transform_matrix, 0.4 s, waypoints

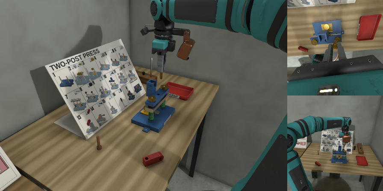R 356 -363 216, 0 -1 -100, -15 -99 1, 16. Camera 245 383 530, 20 -84 -51, -97 -24 1
matrix: 0.989 -0.147 0.001 0.356 -0.147 -0.989 -0.008 -0.363 0.002 0.008 -1.000 0.216; gripper: 0.016

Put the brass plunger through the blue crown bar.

matrix: 0.963 -0.268 -0.004 0.356 -0.268 -0.963 0.001 -0.317 -0.004 0.000 -1.000 0.174; gripper: 0.000
